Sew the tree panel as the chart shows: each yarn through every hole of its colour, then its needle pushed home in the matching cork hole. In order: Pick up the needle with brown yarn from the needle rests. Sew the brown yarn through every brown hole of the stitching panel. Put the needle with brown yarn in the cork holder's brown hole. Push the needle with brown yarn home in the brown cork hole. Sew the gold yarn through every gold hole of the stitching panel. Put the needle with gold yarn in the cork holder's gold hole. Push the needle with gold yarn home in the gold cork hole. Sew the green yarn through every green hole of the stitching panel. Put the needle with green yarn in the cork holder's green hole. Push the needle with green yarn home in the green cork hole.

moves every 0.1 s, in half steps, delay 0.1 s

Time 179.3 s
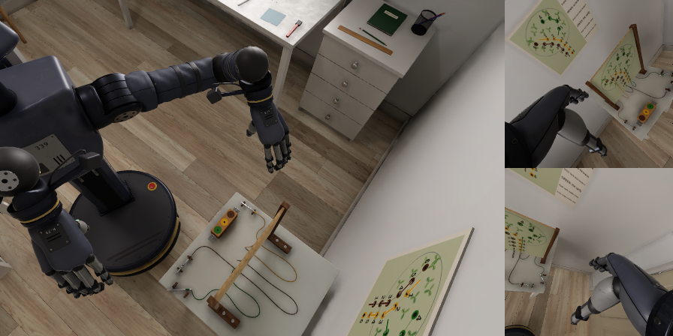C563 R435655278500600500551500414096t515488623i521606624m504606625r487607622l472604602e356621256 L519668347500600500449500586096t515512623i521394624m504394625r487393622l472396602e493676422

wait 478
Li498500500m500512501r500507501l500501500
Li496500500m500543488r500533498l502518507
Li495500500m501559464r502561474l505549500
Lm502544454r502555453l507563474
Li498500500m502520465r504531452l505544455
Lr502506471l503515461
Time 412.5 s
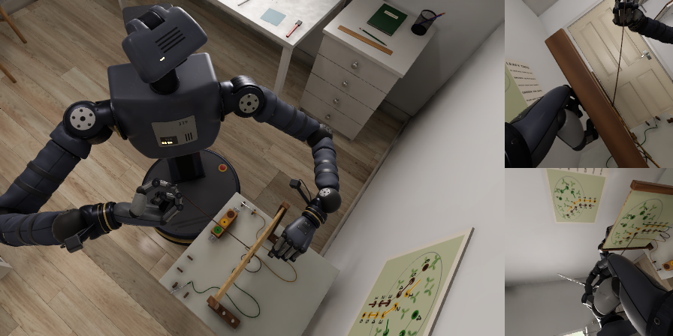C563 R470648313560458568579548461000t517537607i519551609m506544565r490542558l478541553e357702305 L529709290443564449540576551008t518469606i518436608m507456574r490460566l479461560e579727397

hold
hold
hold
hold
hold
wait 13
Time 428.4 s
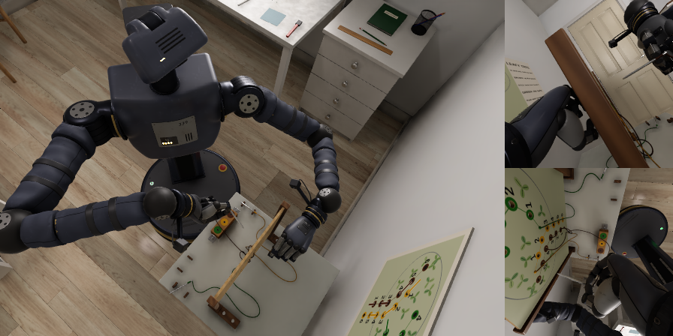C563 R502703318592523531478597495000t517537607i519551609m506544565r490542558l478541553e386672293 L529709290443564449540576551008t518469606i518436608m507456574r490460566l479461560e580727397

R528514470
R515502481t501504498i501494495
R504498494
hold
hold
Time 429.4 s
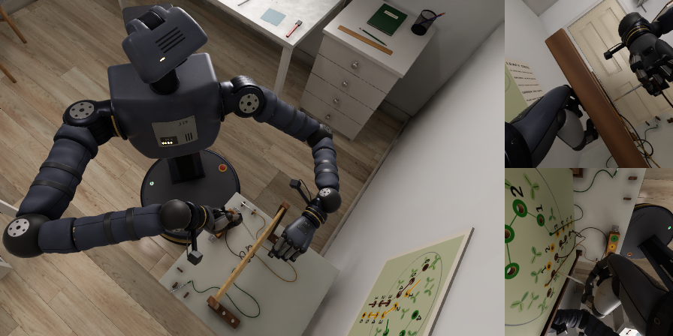C563 R509708313593522530478598495000t518537607i519551608m506544565r490542558l478541553e392674291 L529709290443564449540576551008t518469606i518436608m507456574r490460566l479461560e579727397

hold
hold
hold
hold
hold
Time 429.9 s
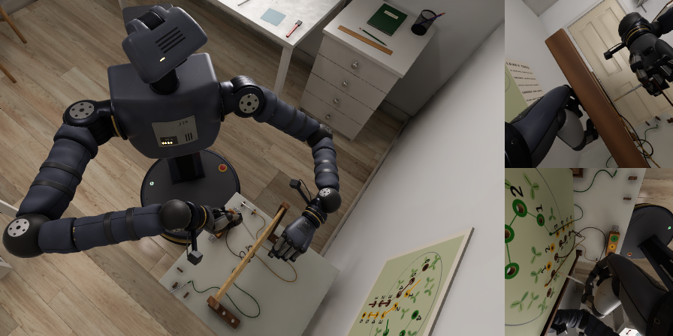C563 R509708313593522530478598495000t518537607i519551608m506544565r490542558l478541553e392674291 L529709290443564449540576551008t518469606i518436608m507456574r490460566l479461560e579727397

hold
hold
hold
hold
hold
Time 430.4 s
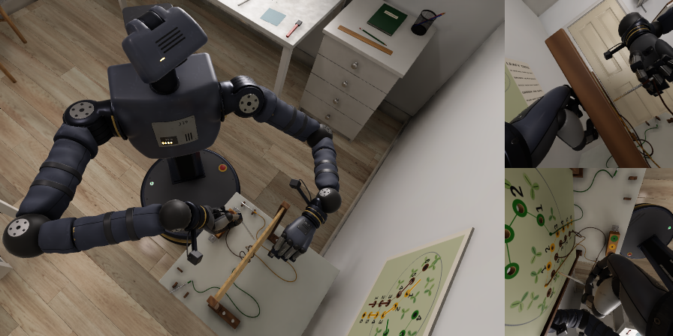C563 R509708313593522530478598495000t518537607i519551608m506544565r490542558l478541553e392674291 L529709290443564449540576551008t518469606i518436608m507456574r490460566l479461560e579727397

hold
hold
hold
hold
R504498498 L500500500506512504500
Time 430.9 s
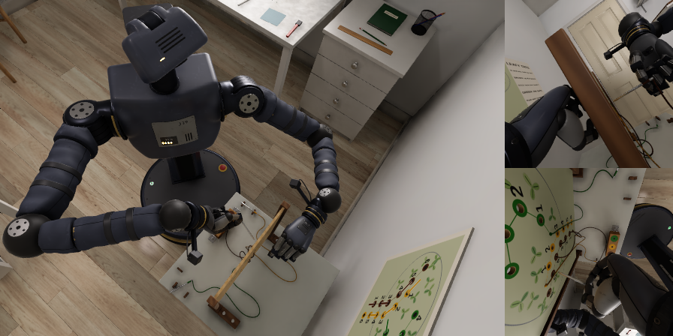C563 R509708313593522530478598495000t518537607i519551608m506544565r490542558l478541553e392674291 L529709290443564449540576551008t518469606i518436608m507456574r490460566l479461560e579727397

R510496497500500502500 L500500500512526507500
R512498497 L500500498515532509500
R512500499 L500500498515532509500
R508500502 L500500498515532509500
R506500504 L500500498517532509500
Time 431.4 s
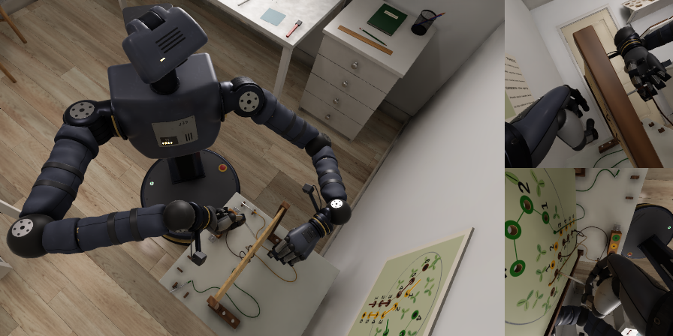C563 R512707313593523530478597495000t518537607i519551608m506544565r490542558l478541553e394674291 L529709290430564468546574549008t518469606i518436608m507456574r490460566l479461560e577728387

R506500500 L500498496517532509500
R506500496 L498496496516530507500
R508500492 L490496501514522503500
R509502487 L484498507510514501500
R513502481 L482506507
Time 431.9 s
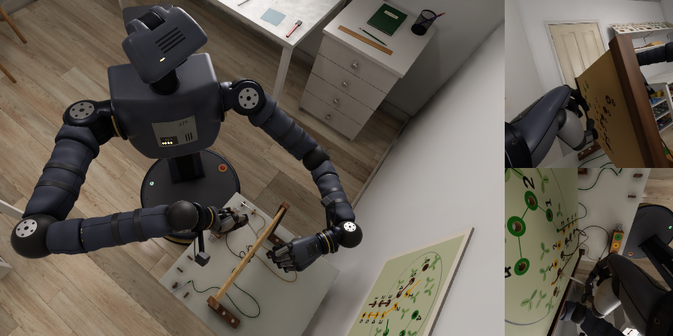C563 R513708312593523530478597495000t518537607i519551608m506544565r490542558l478541553e396674291 L528709291421561497554571546008t518469606i518436608m507456574r490460566l479461560e574726373

R519502473 L484510503
R522504469 L488508499
R522504469
R513502481
hold
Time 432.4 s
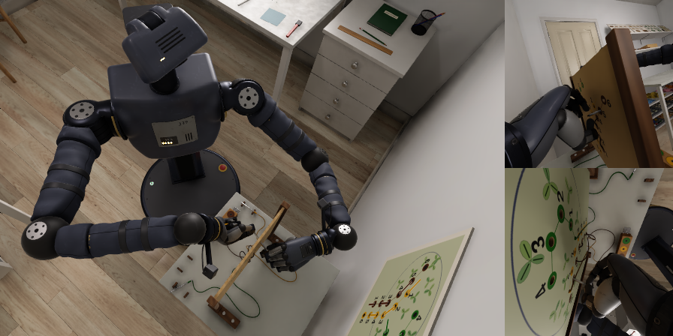C563 R518708305593523530478597496000t518537607i519551608m506544565r490542558l478541553e401676291 L524710291421561501555570546008t518469606i518436608m507456574r490460566l479461560e573727373

hold
hold
hold
hold
R500500500
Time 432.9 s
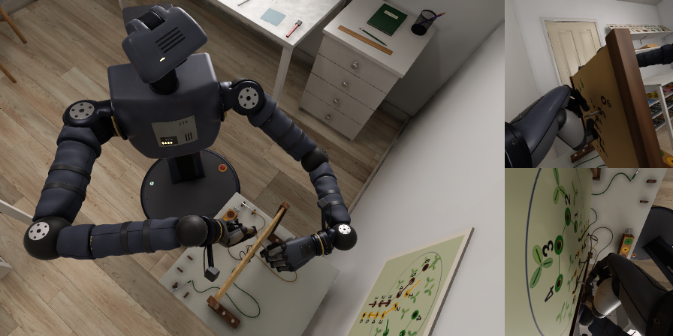C563 R519708304593523530478597495000t518537607i519551608m506544565r490542558l478541553e401676291 L524710291421561501555570546008t518469606i518436608m507456574r490460566l479461560e573727373

Ri501495496
hold
hold
hold
hold
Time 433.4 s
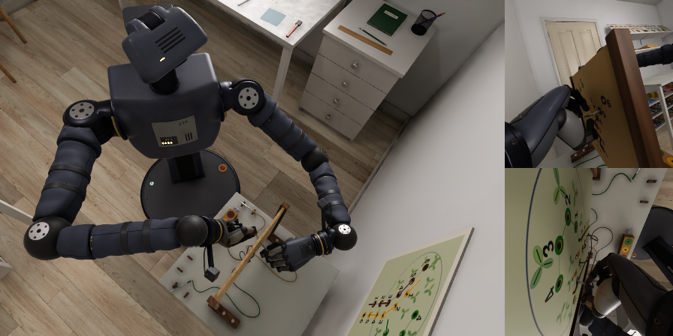C563 R519709304593523530478597495000t518537606i519551608m506544565r490542558l478541553e401676291 L524710291421561501555570546008t518469606i518436608m507456574r490460566l479461560e573727373

hold
hold
L498498502t500497500i501504500
Lt500495500i501505500
Li501505500
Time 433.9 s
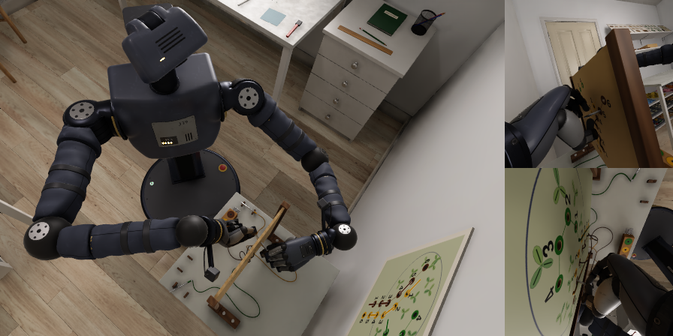C563 R519709304593523530478597495000t518537606i519551608m506544565r490542558l478541553e401676291 L524710292421561501555570546007t518469606i518437608m507456574r490460566l479461560e573727373

Li500505500
Li500505500
Li500505500
Lt500498500i501505499
Lt500497500
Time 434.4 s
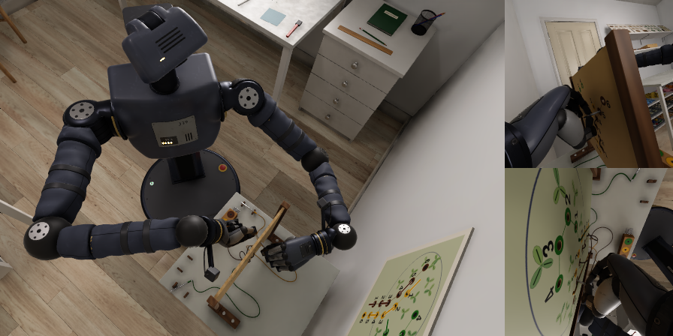C563 R519709304593523530478597495000t518537606i519551608m506544565r490542558l478541553e401676291 L524710292421561501555570546000t518464606i519445608m507456574r490460566l479461560e573727373

Lt500497500
Lt500500499
Lt500498498i500504498m500500498r500500498l500500498
Lm500500497r500500497
Lt500497499i501504498m500500497l501500497
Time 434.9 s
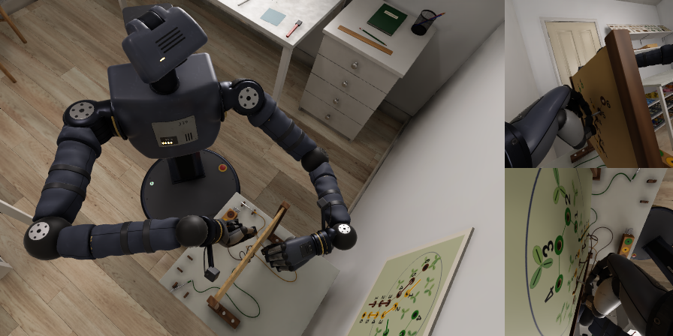C563 R519709304593523530478597495000t518537606i519551608m506544565r490542558l478541553e401676291 L524710292421561501555570546000t518463606i519448608m507456574r490460566l479461559e573727373

Lt500496498i501504498m500500497r500500497
Lt500497499m500500497r500500497l501499498
Lt500498499i500503499m500500497l500500498
Lm500500497r500499498l500499498
hold
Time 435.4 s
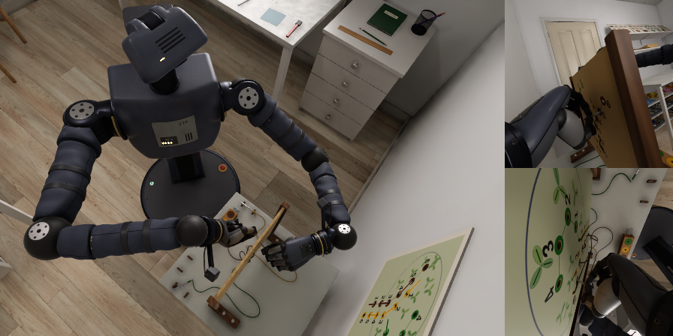C563 R519709304593523530478597495000t518537606i519551608m506544565r490542558l478541553e401676291 L524710292421561501555570546000t518463606i519448608m507456569r490460561l479460555e573727373

hold
hold
hold
hold
Rt500503499i501497499
Rt500501500i500499500
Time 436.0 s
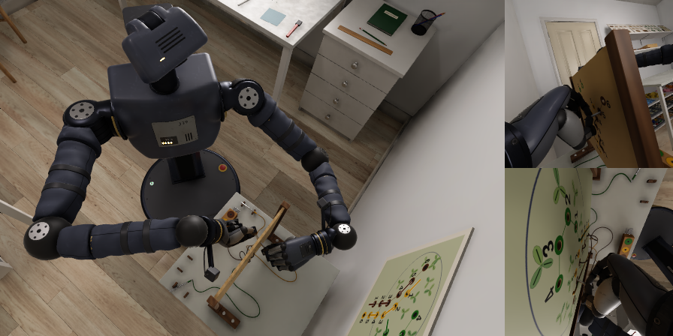C563 R519709304593523530478597495000t518537606i519551608m506544565r490542558l478541553e401676291 L524710292421561501555570546000t518463606i519449608m507456567r490459560l479459554e573727373

Rt500499500i500501500
Rt500497500i499503500
Rt500495501i499504500
Rt500493500i499509500m500500501r500499501l500500501
Ri499510500m500501503r500500503l501498503
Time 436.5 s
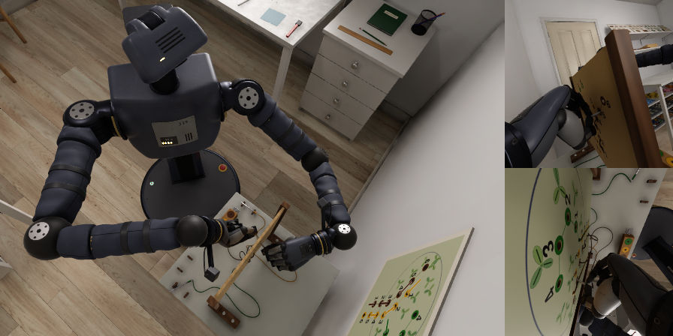C563 R519709304593523530478597495001t518533607i519554608m506544565r490542558l478541553e401676291 L524710292421561501555570546000t518463606i519449608m507456567r490459560l479459554e573727373

Rt500499499m500500504r500500504
Rm500499506r500500504l501498503
Rm500500505r500500503l500500502
Ri500500499m500500505l500500502
Rm500500502r500500502l500500502
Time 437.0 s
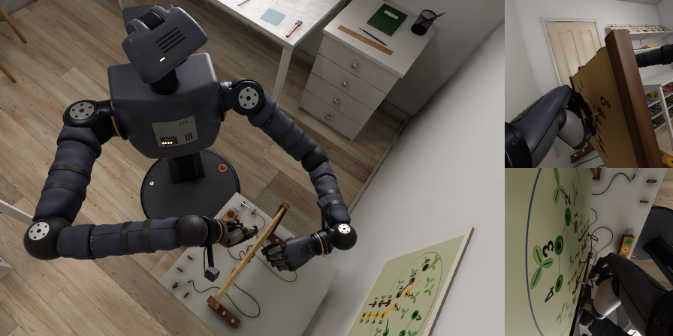C563 R519709304593523530478597495008t518531606i518563608m506544572r490542563l479539557e401676291 L524710292421561501555570546000t518463606i519449608m507456567r490459560l479459554e573727373

Rm500500502 L500498500
Rm500500501l500500501 L506498496498496498500
Rr500499501l500501501 L513498487494492496500
L525498479488484493500e510490507
R494498498r500499501 L534496470487480491500
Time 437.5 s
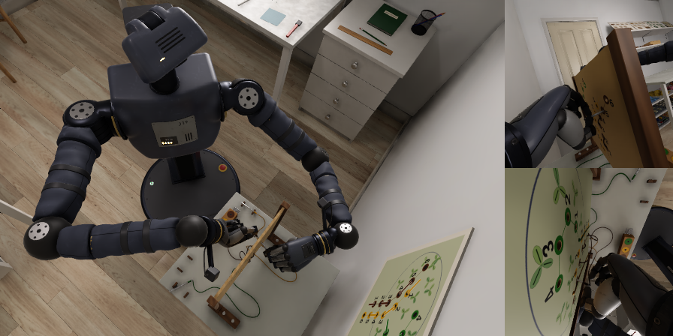C563 R519709304593523530478597495007t518531606i518563608m506544574r490541565l478539559e401676291 L526710290422563495554570546000t518463606i519449608m507456567r490459560l479459554e573726373

R480494493r500499501 L544498466492480492500
R476488495 L546496470494484496500
R492480506498502498500 L543490480496486496500
R511472519496504496500 L536480498498490498500
R522468529496506496500 L529470519
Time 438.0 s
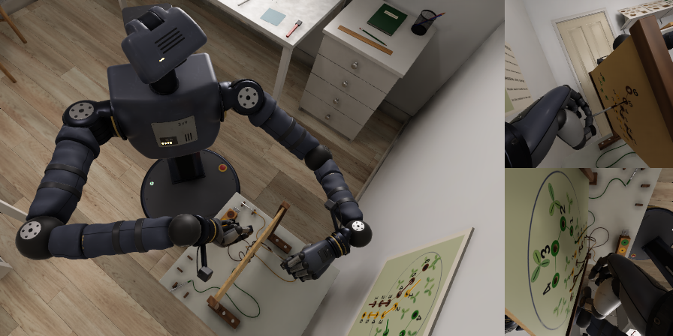C563 R516705304593522528478597495007t518531606i518563608m506544574r490540566l478539559e398675291 L538708282428566480550571550000t518463606i519449608m507456567r490459560l479459554e575723373

R525474525498506498500 L516470529500502500500
R531490518 L495480528502506500500
R528502509 L485494519502506502500
R516504503 L488500509
L496500502500502500500
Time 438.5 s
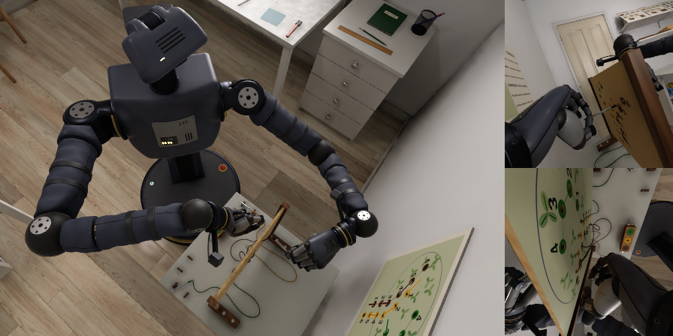C563 R523702309594521525479598494007t518531606i518563608m506544574r490540566l478539559e405671292 L539703288427566481551571549000t518463606i519449608m507456567r490459560l479459554e578721377

L498498500500502500500
hold
Li501503497m500500501l500500501
hold
hold
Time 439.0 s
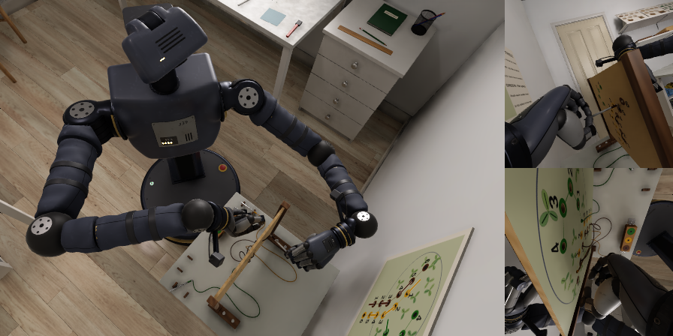C563 R523702309594521525479598494007t518531606i518563608m506544574r490540566l478539559e405671292 L539703288427566482551571549000t518463606i519449608m507456567r490459560l479459555e577722377

hold
R500500500
hold
hold
hold
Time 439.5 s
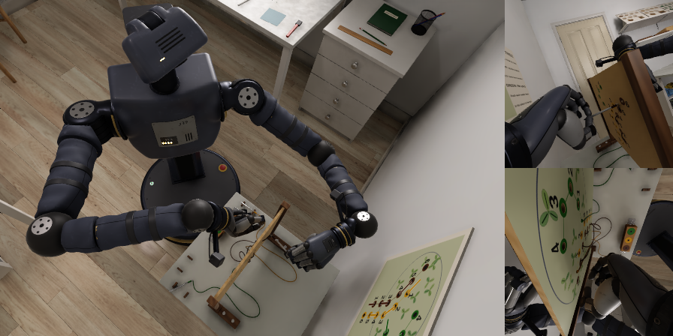C563 R523702309594521525479598494007t518531606i518563608m506544574r490540566l478539559e405671292 L539703288427565482551571549000t518463606i520449608m507456568r490459560l478459555e577722377

hold
hold
hold
hold
hold
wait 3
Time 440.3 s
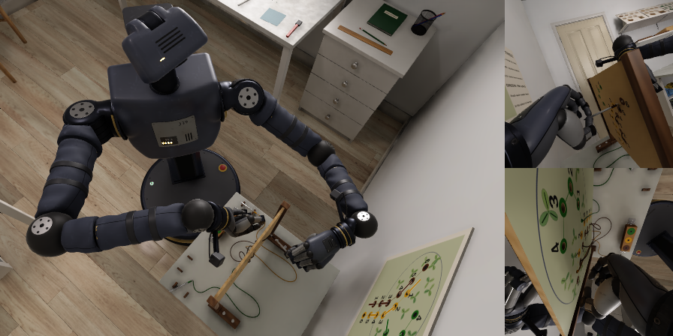C563 R523702309594521525479598494007t518531606i518563608m506544574r490540566l478539559e405671292 L539703288427566482551571549000t518463606i520449608m507456568r490459560l478459555e577722377

hold
hold
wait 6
L496498504502498502500
L492498506
L490498509502502502500
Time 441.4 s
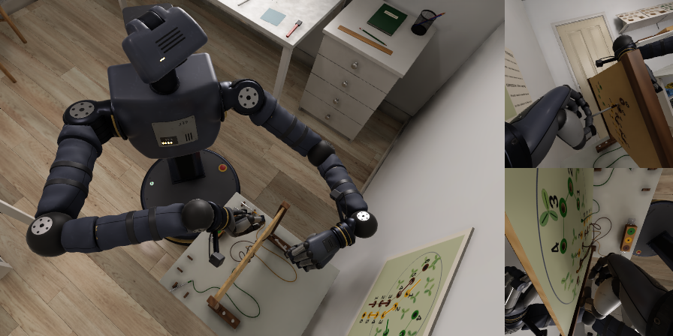C563 R523702309594521525479598494007t518531606i518563608m506544574r490540566l478539559e405671292 L538703288426565482551571549000t518463606i520449608m507456568r490459560l478459555e577722377

L488498509
L486500509502504502500
L488500509
L492500506500502500500
hold
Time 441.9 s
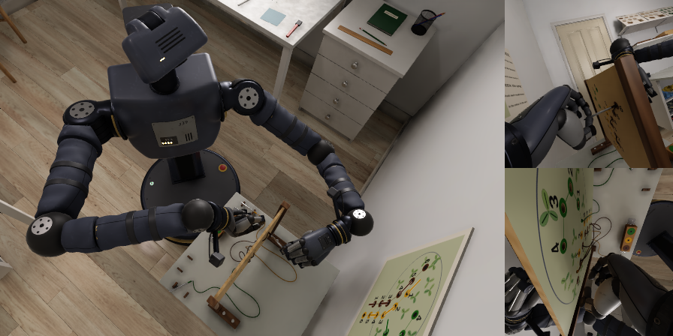C563 R523702309594521525479598494007t518531606i518563608m506544574r490540566l478539559e405671292 L535703291425564485551571549000t518463606i520449608m507456568r490459560l478459555e577722378

hold
hold
hold
hold
hold
hold
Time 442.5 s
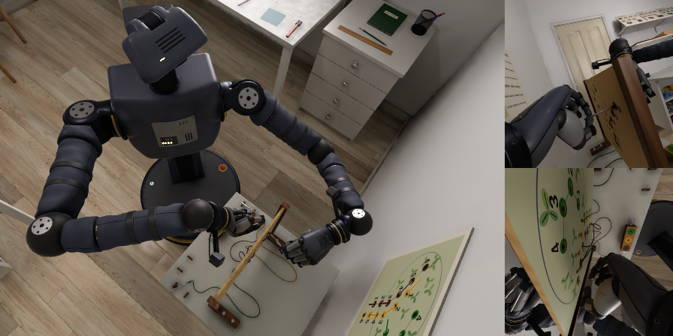C563 R523702309594521525479598494007t518531606i518563608m506544574r490540566l478539559e405671292 L535703291425565485551571549000t518463606i520449608m507456568r490459560l478459555e578723378

hold
hold
hold
L498500500
Le504494502
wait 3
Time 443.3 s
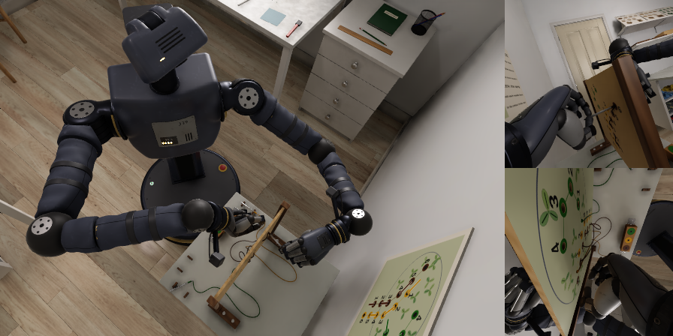C563 R523702309594521525479598494007t518531606i518563608m506544574r490540566l478539559e405671292 L535703291425565485551571549000t518463606i520449608m507456568r490459560l478459555e578722379

hold
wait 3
R500498500 L489498511500506500500
L477498521502510502500
L469498526502510502500
R498498502 L471498526502510502500
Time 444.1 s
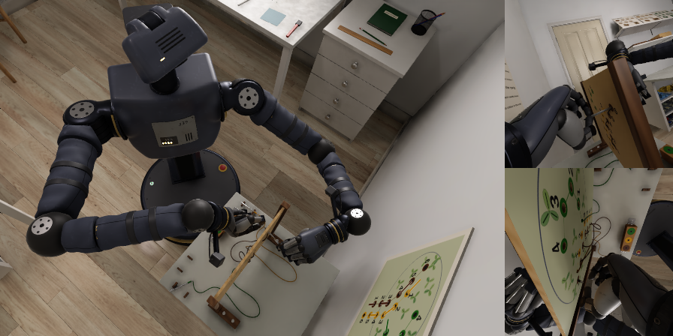C563 R523702309594521525479598494007t518531606i518563608m506544574r490540566l478539559e405671292 L533703293424564488552571548000t518463606i520449608m507456568r490459560l478459555e578722379

L483500517
hold
L500500500500502500500
hold
hold
